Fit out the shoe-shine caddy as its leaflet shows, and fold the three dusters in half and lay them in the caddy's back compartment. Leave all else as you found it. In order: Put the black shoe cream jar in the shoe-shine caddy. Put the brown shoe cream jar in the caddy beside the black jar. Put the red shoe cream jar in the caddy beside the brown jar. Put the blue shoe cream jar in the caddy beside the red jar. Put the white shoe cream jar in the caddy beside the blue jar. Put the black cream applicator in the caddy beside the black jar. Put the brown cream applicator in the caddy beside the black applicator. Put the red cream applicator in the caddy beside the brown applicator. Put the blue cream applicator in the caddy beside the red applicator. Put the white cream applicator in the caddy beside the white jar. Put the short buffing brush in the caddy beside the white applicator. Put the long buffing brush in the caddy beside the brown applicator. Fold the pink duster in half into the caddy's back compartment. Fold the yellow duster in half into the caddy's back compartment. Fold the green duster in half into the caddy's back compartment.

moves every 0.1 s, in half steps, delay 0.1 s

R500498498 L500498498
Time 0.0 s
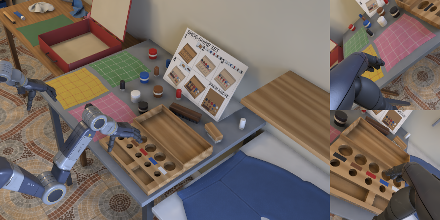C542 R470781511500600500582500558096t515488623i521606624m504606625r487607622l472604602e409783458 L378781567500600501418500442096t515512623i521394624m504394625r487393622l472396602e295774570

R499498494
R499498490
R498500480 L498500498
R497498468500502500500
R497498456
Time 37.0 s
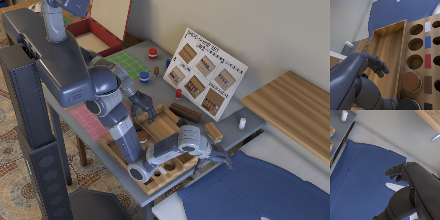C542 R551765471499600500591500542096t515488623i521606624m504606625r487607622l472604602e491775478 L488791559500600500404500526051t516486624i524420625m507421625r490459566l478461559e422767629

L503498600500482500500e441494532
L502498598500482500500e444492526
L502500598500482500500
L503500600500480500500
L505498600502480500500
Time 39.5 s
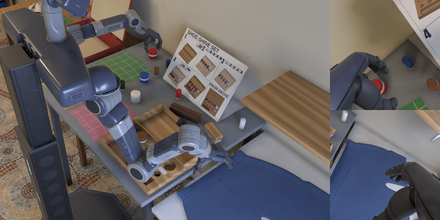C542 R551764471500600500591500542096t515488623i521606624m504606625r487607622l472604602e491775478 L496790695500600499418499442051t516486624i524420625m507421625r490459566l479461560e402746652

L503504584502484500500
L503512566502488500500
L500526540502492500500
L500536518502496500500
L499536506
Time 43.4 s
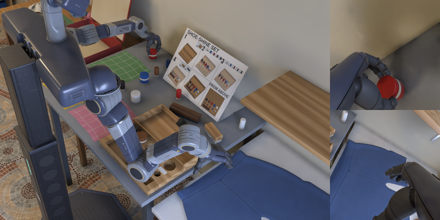C542 R551764471500600500591500542096t515488623i521606624m504606625r487607622l472604602e491775478 L496809716500600500427500431044t515485624i524427626m507425626r490459566l479461560e418745649

Lt500495499i500501499m500502499
Lt501489499i499503499m500506499r500500498l500500498
Lt501483498i499506498m500508498r500500497
Ll501500497
Li499509498m500508498r500500497
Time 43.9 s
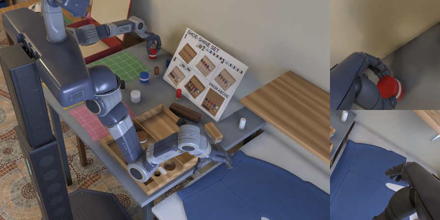C542 R551764471500600500591500542096t515488623i521606624m504606625r487607622l472604602e491775478 L496809716499600500427499431041t515484624i524429625m506427625r490459564l479461558e418745649

Lt501485498r500500497l501500498
Ll500500498
Li499508499r500500497l500500498
L498496498
L498492498r500499497l500499498
L498482498
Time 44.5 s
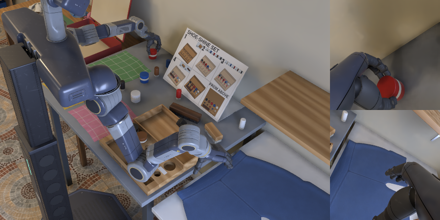C542 R551765471500600500591500542096t515488623i521606624m504606625r487607622l472604602e491775478 L496808716499600500427499431041t515484624i524430626m507427625r490460559l479460554e419745649

L498470498
L498460498r499499498l500499498
L498450498e487480513
L498440496
L497430494500502500500
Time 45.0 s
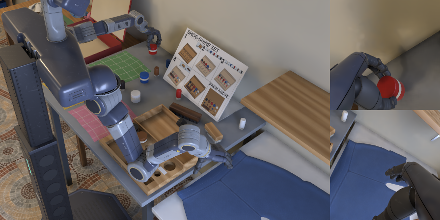C542 R551765471500600500591500542096t515488623i521606624m504606625r487607622l472604602e491775478 L496800716500600500427500431041t515484624i524430626m507427625r490458556l478459552e415742651

L498436478500504500500
L497454454500508500500
L497476432498512500500
L499490418498514500500
L499498412500516500500e465522494
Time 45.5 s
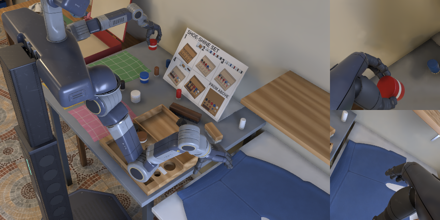C542 R551764471500600500591500542096t515488623i521606624m504606625r487607622l472604602e491775478 L496787705500600500423500436041t515484624i524430626m507427625r490458556l478459551e407742653

L498498410500516500500e467520493
L498498408498516500500e473522491
L500500407498516500500e479522490
L498500408500516500500e483520490
L498498410498516500500e487520489
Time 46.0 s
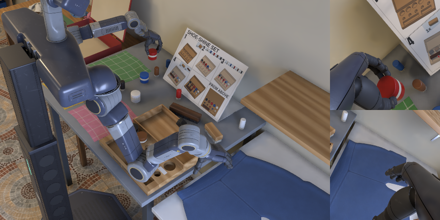C542 R551764471499600500591500542096t515488623i521606624m504606625r487607622l472604602e491775478 L497787683500600500415500447041t515484624i524430626m507427625r490458556l478459551e399748651

L498498410498516500500e491518489
L498498410500516500500e495514490
L498500408500516500500e497514490
L498500410498516500500e501514492
L498498410498516500500e505512491
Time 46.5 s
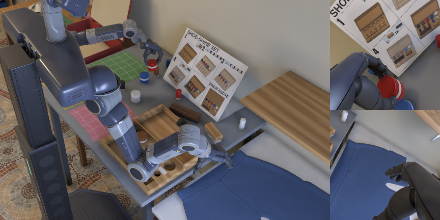C542 R551765471499600500591500542096t515488623i521606624m504606625r487607622l472604602e491775478 L497787656500600500408500462041t515484624i524430626m507427625r490458556l478459551e395753648

L498498410500516500500e509512491
L498498408500516500500e513512491
L498498410500516500500e517510492
L498498410498516500500e519508494
L498500410498516500500e523508492
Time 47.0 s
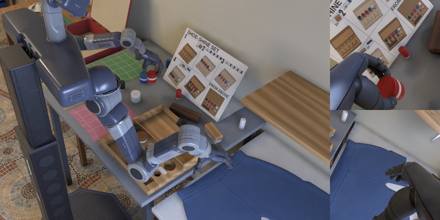C542 R551765471499600500591500542096t515488623i521606624m504606625r487607622l472604602e491775478 L497787634500600501403500474041t515484624i524430626m507427625r490458556l478459551e397757645

L498500410500516500500e527508491
L498500410500516500500e531506491
L498498410500516500500e535506490
L498498410500516500500e539504490
L498498410500516500500
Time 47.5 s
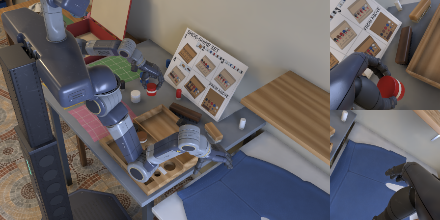C542 R551765471499600500591500542096t515488623i521606624m504606625r487607622l472604602e491775478 L497787607500600500400500491041t515484624i524430626m507427625r490458556l478459551e405759643

L497498412498516500500
L497500412498516500500
L496500410500516500500
L498498410500516500500e556498478
L498498410500514500500e558496476
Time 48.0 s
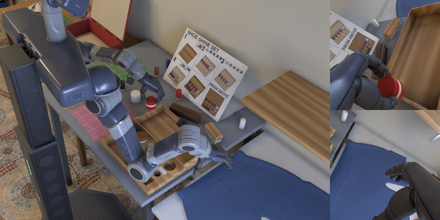C542 R551765471499600500591500542096t515488623i521606624m504606625r487607622l472604602e491775478 L497787582500600500400500506041t515484624i524430626m507427625r490458556l478459551e417761638

L499498412500514500500e557496472
L497498412500516500500e557496468
L497498412500516498500e556496464
L498498410498516498500e556494458
L498498410498516500500
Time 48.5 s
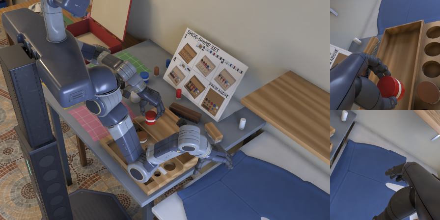C542 R551765471499600500591500542096t515488623i521606624m504606625r487607622l472604602e491775478 L497787560500600501402500519041t515484624i524430626m507427625r490458556l478459551e433760630

L497498412500516500500
L496504420500514498500
L497514434500512498500
L497526456498508500500
L498538478e499508490
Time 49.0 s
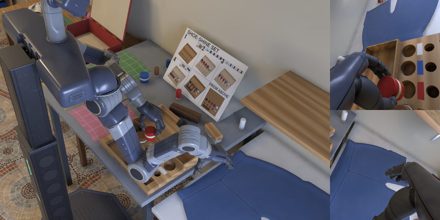C542 R551765471499600500591500542096t515488623i521606624m504606625r487607622l472604602e491775478 L497789537500600501405500532041t515484624i524430626m507427625r490458556l478459551e445758617

L497542494
L496536500500500498500
L496528500
L498518500
hold
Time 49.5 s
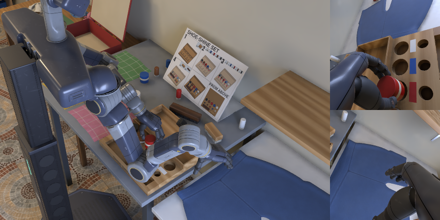C542 R551765471499600500591500542096t515488623i521606624m504606625r487607622l472604602e491775478 L497799534500600500406500534041t515484624i524430626m507427625r490458556l478459551e443762616

L498502500
hold
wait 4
L496498502
hold
hold
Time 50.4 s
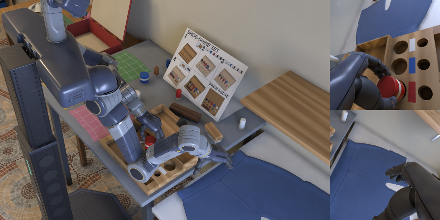C542 R551765471499600500591500542096t515488623i521606624m504606625r487607622l472604602e491775478 L497800534500600500406500534041t515484624i524430626m507427625r490458556l478459551e442762616

hold
L498500500
L500502500
L500504498
L498508498
L498510500
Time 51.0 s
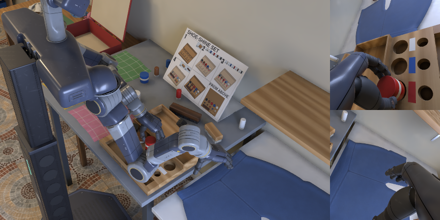C542 R551765471499600500591500542096t515488623i521606624m504606625r487607622l472604602e491775478 L498801534500600500406500534041t515484624i524430626m507427625r490458556l478459551e442762616

L498510502
L496508500
L496510500
L498510500
L498510500
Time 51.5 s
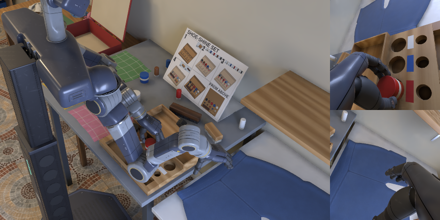C542 R551765471499600500591500542096t515488623i521606624m504606625r487607622l472604602e491775478 L498804534500600500406500534041t515484624i524430626m507427625r490458556l478459551e441764615

L498508500
L498508500
L496508500
hold
hold
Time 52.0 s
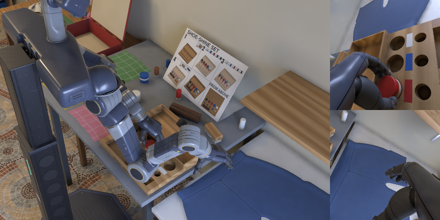C542 R551765471499600500591500542096t515488623i521606624m504606625r487607622l472604602e491775478 L498807534500600500406500534041t515484624i524430626m507427625r490458556l478459551e440765615

Lt500488499i499506499m500506499r500499500
Lt500496500i500502500m500502500
Lt500501500i500499500m500499500r500501500
Lt500502500i500498500m500498500r500501500
Lt500503500i500497500m500497500
Lt500504500i500496500m500496500
Lt500503500i500492500m500495500r500501504l500500503
Lt500499500i499494500l500501503
Lr500501507l501502506
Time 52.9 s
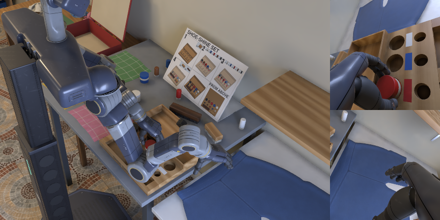C542 R551765471499600500591500542096t515488623i521606624m504606625r487607622l472604602e491775478 L498807534500600500406500534049t515488625i525425626m507423626r490459556l478459551e440765615

hold
Lr500500504l500500503
L498494500r500500502l500500502
L498486500r500500502
L498476500e512486503
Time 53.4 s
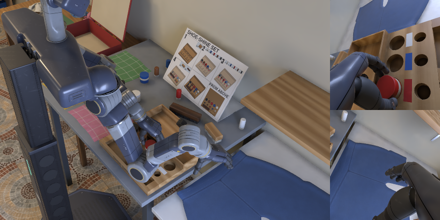C542 R551765471499600500591500542096t515488623i521606624m504606625r487607622l472604602e491775478 L498807534500600500406500534052t515487625i524420626m507420626r490460564l478460558e440765615

L498464500l500500501
L496452502
L495446507
L495450525500498500500
L495460545500494500500
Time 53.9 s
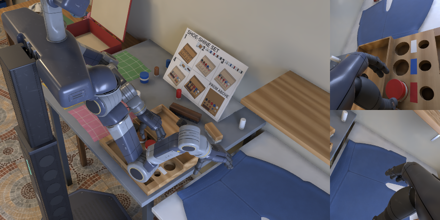C542 R551765471499600500591500542096t515488623i521606624m504606625r487607622l472604602e491775478 L498796535500600500406500534052t515487625i524420626m507420626r490460566l478461559e443761616

L491476571500490500500e473496545
L489490590500488500500e454502555
L488498600500488500500e437506555
L486498600500486500500e433504551
L486498600502486500500
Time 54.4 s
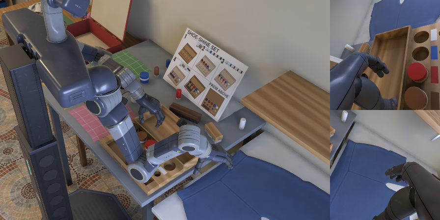C542 R551765471499600500591500542096t515488623i521606624m504606625r487607622l472604602e491775478 L496791555501600500403501525052t515487625i524420626m507420626r490460566l478461559e433761628

L488498598502488502500
L490498598500488502500
L488498600500486500500e431492535
L488498600500486500500
L488498600500488500500
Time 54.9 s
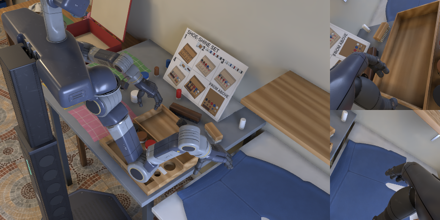C542 R551765471499600500591500542096t515488623i521606624m504606625r487607622l472604602e491775478 L493790582500600500401500512052t515487625i524420626m507420626r490460566l478461559e413761639

L488498600502488500500
L488498600502486500500e442484518
L488498600500486500500
L488498600500486500500
L488498600500486500500
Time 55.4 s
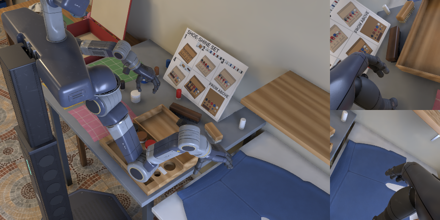C542 R551765471499600500591500542096t515488623i521606624m504606625r487607622l472604602e491775478 L491790609500600500400500500052t515487625i524420626m507420626r490460566l478461559e396758644

L488496600500488500500
L490496600500488500500e469480511
L488498600502486500500e475478513
L488498600502486500500
L488498598500486500500
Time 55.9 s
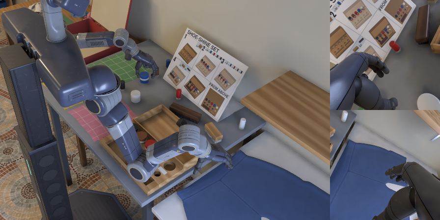C542 R551765471499600500591500542096t515488623i521606624m504606625r487607622l472604602e491775478 L488790634500600500401500489052t515487625i524420626m507420626r490460566l478461559e386754647

L489500590500488500500
L490506579500490500500
L494520555500492500500
L495532531e498506496
L497538510e497510492
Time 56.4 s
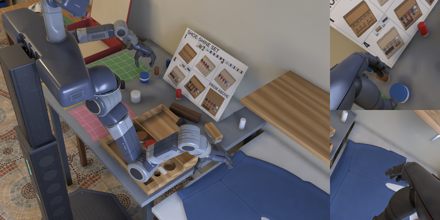C542 R551764471500600500591500542096t515488623i521606624m504606625r487607622l472604602e491775478 L486792659499600500403499478052t515487625i524420626m507420626r490460566l478461559e384752648

L498534502e499512490
L498524500e499510492
L498514500e500508496
Le500504498
L498502498
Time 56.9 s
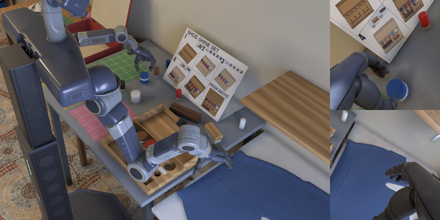C542 R551765471500600500591500542096t515488623i521606624m504606625r487607622l472604602e491775478 L486800661499600500403499477052t515487625i524420626m507420626r490460566l478461559e383755646

hold
hold
L498502500t500504500i500496500m500496500
L498508500
L498516498
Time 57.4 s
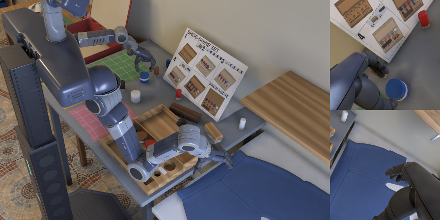C542 R551764471500600500591500542096t515488623i521606624m504606625r487607622l472604602e491775478 L486800661499600500403499477053t515487625i524419626m507419626r490460566l478461559e383755645

L498524498
L498528500
L498528500
L498520498
L498512498
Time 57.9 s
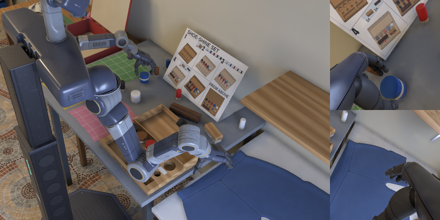C542 R551765471499600500591500542096t515488623i521606624m504606625r487607622l472604602e491775478 L486806661499600500403499477059t515490625i524416626m507416626r490460566l478461559e383758643

hold
L498500500
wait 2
Lt500495500i500503500m500505500
hold
Lt500495500i500503500m500505500
